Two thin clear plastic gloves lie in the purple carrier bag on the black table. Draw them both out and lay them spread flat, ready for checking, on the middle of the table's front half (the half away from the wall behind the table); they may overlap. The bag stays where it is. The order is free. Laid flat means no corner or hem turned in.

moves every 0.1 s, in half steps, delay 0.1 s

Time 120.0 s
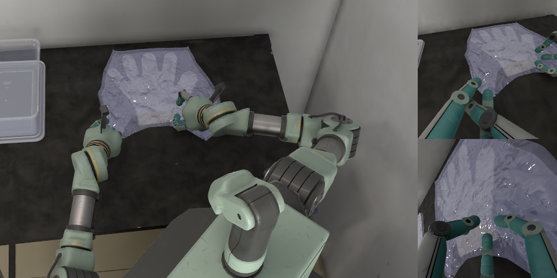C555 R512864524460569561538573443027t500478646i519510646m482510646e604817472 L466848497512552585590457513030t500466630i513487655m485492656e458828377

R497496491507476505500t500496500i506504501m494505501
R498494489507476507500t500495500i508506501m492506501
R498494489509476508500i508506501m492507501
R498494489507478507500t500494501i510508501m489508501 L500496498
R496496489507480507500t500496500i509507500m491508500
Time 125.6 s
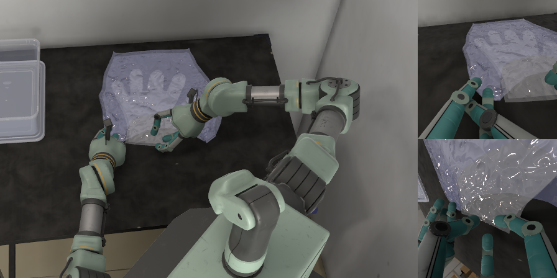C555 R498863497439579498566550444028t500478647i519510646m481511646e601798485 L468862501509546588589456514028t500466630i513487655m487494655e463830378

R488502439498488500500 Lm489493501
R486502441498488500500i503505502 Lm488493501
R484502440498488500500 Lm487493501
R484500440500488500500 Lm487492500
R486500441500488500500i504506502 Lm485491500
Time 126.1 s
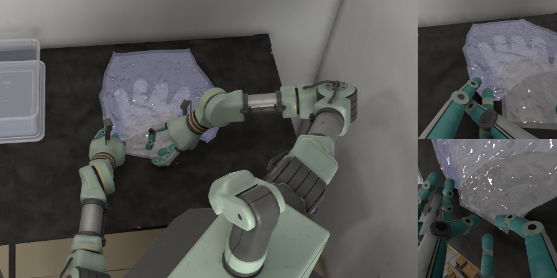C555 R495863485439579493570550449028t500478647i519510646m481511646e599801485 L468862501509546589589456514028t500466630i513487655m487493655e463830378

R488500439500488500500 Lm483490500
R492502442500488500500 Lm487492500
R496502440498488500500e493524493 Lm487493501
R502502440498488500500 Lm487493502
R508502439498488500500i504506503
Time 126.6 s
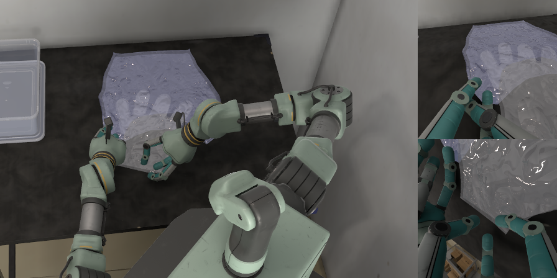C555 R493863474440579488574550455028t500478647i519511646m481511646e598804484 L468861501509545589589456513030t500466630i513487655m485492652e463830378

R516502442500488500500 Lm486493504
R522502443500488500500
R526502446500488500500 Lm487494504
R529502446498488500500
R529502446498488500500
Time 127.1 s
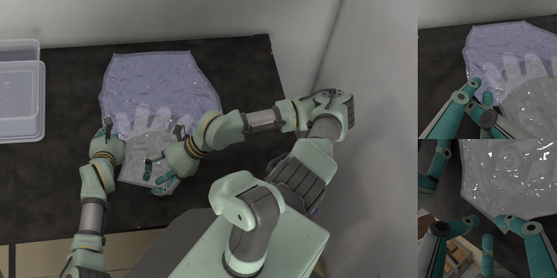C555 R496863463441579484578550462028t500478647i519511647m481511646e600804483 L468861501509545589589456513031t500466630i513487655m483491654e463830378

R531502447498488500500 Lm489495503
R529502446500488500500
R526502446500488500500 Lm489495503
R520502443500488500500i505507502 Lm491495503
R512502441498488500500 L501504496m489495503
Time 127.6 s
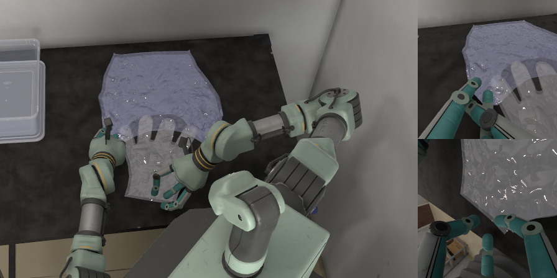C555 R502862454442579479580550467028t500478647i519511647m481511646e603803482 L468861501509546589589456513030t500466630i513487655m484492655e463830378

R505502446498490500500
R500502453498492500500 Lm488494502
R498502463500494500500i506507502
R499502471500494500500 Lm488494502
R499502482
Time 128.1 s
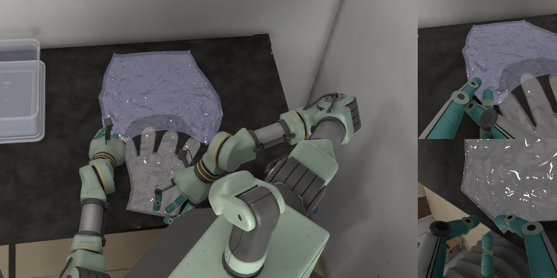C555 R503862444444579475582550473028t500478647i519511647m481511646e602806481 L468861501509545589589456513030t500466630i513487655m485492656e463830378

R500502488
hold
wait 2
L500502498
L500502502
R500502498 L501502506
